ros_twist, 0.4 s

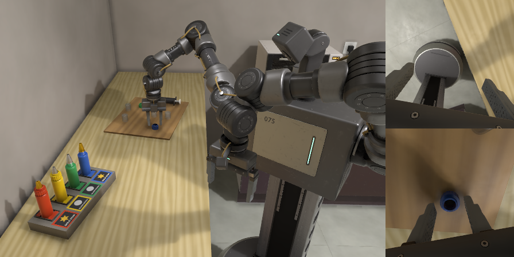R 31 -676 43, 0 0 -100, -70 71 0, 45. L 384 -45 213, 0 0 -100, 0 -100 0, 110. Base. Camera 939 256 742, -69 -53 -49, -62 79 1

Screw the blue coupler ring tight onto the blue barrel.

right_twist: {linear: {x: 0.000, y: -0.001, z: -0.033}, angular: {x: 0.00, y: 0.00, z: 0.00}}
right_gripper: {position: 0.045}
left_twist: {linear: {x: 0.000, y: 0.000, z: 0.000}, angular: {x: 0.00, y: 0.00, z: 0.00}}
left_gripper: {position: 0.110}
cmd_vel: {linear: {x: 0.000, y: 0.000}, angular: {z: 0.000}}
